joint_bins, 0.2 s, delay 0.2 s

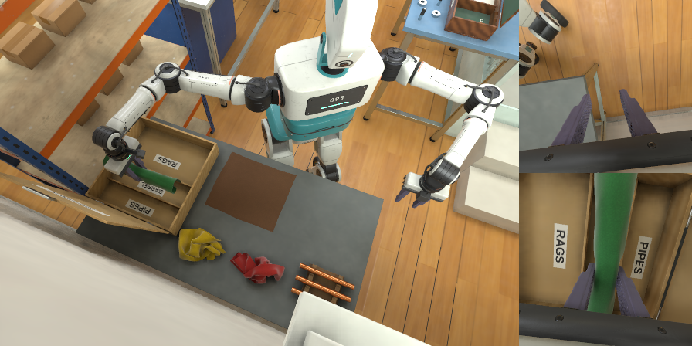R joints 86 121 -79 81 -89 98 -92, 123 -723 946, 0 0 -100, 79 -61 0, 35. L joints 97 43 -96 98 -85 88 -163, 478 203 908, 0 0 -100, 61 79 0, 50. Torso joints 324. Base. Camera 691 -392 1983, -40 9 -91, 26 97 -2

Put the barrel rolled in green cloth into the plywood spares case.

134 136 120 138 128 114 130 50 128 128 128 128 128 128 128 101 128 128 128 128
